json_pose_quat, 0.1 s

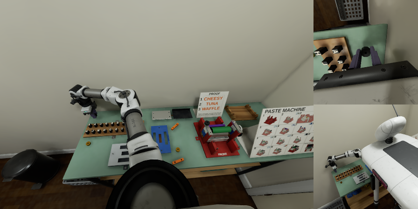R 753 412 40, 1 0 -100, 99 12 1, 26. Base. Camera 249 -6 656, 68 -5 -73, -8 -100 0
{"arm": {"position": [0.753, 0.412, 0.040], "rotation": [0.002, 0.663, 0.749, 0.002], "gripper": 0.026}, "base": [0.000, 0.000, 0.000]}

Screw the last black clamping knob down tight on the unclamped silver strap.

{"arm": {"position": [0.746, 0.370, 0.068], "rotation": [0.002, 0.616, 0.788, 0.003], "gripper": 0.017}}
